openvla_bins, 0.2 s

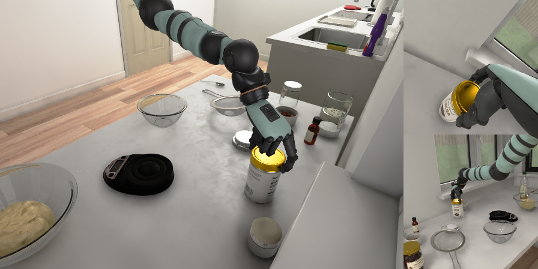R 160 50 601, -5 83 56, 65 45 -61, 81, tips 15 -1 124, 25 94 125, 5 95 124, -12 43 56, -28 40 50. Base. Camera 495, 5 -83 -56

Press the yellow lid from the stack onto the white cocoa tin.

130 125 125 127 127 127 212 128 128 128 128 129 128 128 128 128 128 128 128 128 128 128 128 128 128
